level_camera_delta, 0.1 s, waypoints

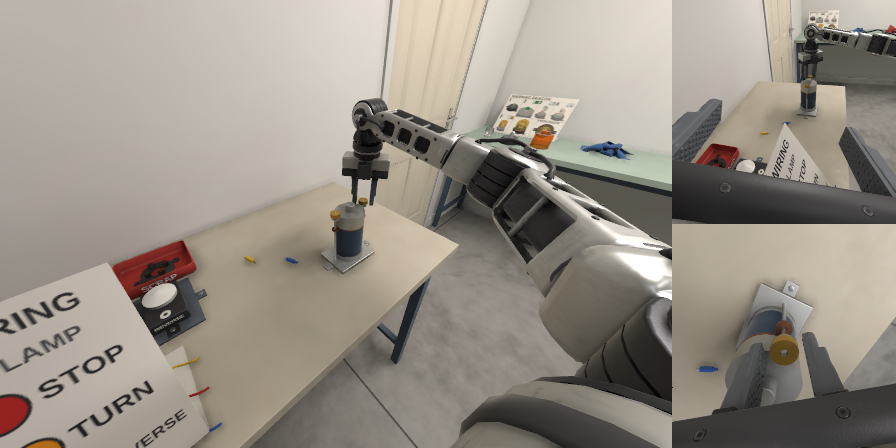R 74 302 531, 0 100 0, 98 0 -19, 35. L -417 33 15, 54 18 82, 77 29 -57, 110. Base. Head -29 36. Camera 477, 0 59 81, 100 0 0

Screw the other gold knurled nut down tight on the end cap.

R500500500500415500500 L500500500 B500500500 E501498
